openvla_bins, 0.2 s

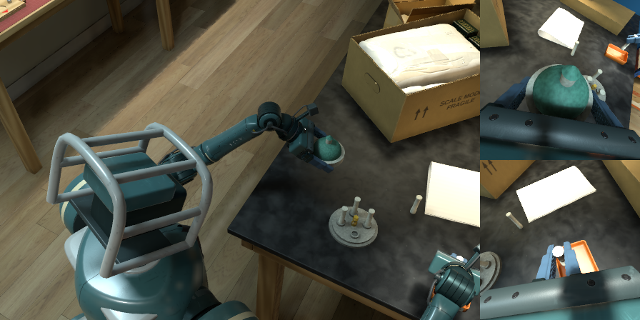R 529 245 1164, 44 -8 90, 83 42 -37, 15. L 244 -17 1333, 80 47 38, -12 74 -67, 98. Base. Camera 1141, 0 -67 -75

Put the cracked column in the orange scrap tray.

138 140 131 127 131 133 18 128 128 128 128 128 128 203 128 128 128
